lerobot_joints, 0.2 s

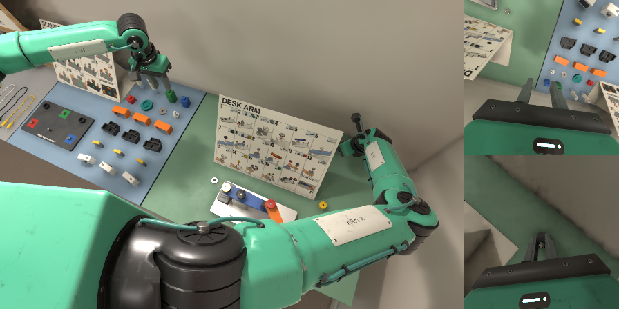R joints 33 56 -63 51 -70 37 -61, 583 -596 29, 38 23 -89, 52 -86 0, 15. L joints 85 21 -97 86 -94 81 -125, 622 47 321, 0 0 -100, 19 98 0, 37. Torso joints 868. Base. Camera 89 -326 968, 41 15 -90, 11 -99 -11
{"right_j1.pos": 33.2, "right_j2.pos": 56.3, "right_j3.pos": -63.0, "right_j4.pos": 51.2, "right_j5.pos": -70.2, "right_j6.pos": 37.0, "right_j7.pos": -61.4, "right_grip.pos": 14, "left_j1.pos": 84.7, "left_j2.pos": 20.8, "left_j3.pos": -96.8, "left_j4.pos": 86.0, "left_j5.pos": -94.5, "left_j6.pos": 81.0, "left_j7.pos": -125.2, "left_grip.pos": 33, "t1.pos": 868.5, "forward.pos": 0.0, "left.pos": 0.0, "turn_left.pos": 0.0}

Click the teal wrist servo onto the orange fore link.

{"right_j1.pos": 33.2, "right_j2.pos": 56.8, "right_j3.pos": -63.1, "right_j4.pos": 51.8, "right_j5.pos": -70.3, "right_j6.pos": 37.0, "right_j7.pos": -61.0, "right_grip.pos": 0, "left_j1.pos": 84.7, "left_j2.pos": 20.8, "left_j3.pos": -96.8, "left_j4.pos": 85.9, "left_j5.pos": -94.5, "left_j6.pos": 81.0, "left_j7.pos": -125.2, "left_grip.pos": 33, "t1.pos": 868.5, "forward.pos": 0.0, "left.pos": 0.1, "turn_left.pos": 0.0}
